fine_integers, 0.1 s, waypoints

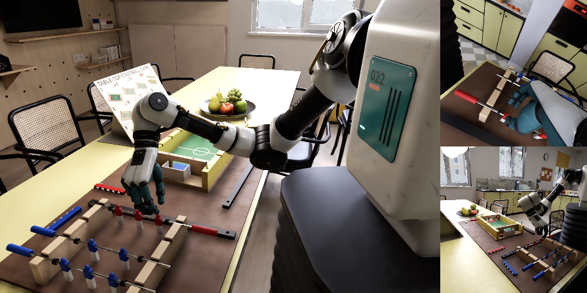R 412 -245 857, -23 9 -97, 36 93 0, 23, tips 15 28 124, 24 65 125, 6 65 126, -10 40 66, -21 40 59. Base. Camera 292 312 1286, -5 -89 -45, -100 5 0
41215,-24523,85737,-5356,-28465,-656,2253,1478,2782,12421,2394,6529,12518,611,6540,12573,-978,4037,6572,-2105,3957,5911,0,0,0

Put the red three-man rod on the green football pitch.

41247,-24514,85482,-5319,-28495,-657,2268,1478,2698,12423,2393,6564,12521,613,6623,12576,-981,4041,6542,-2159,3955,5844,-8,-3,4
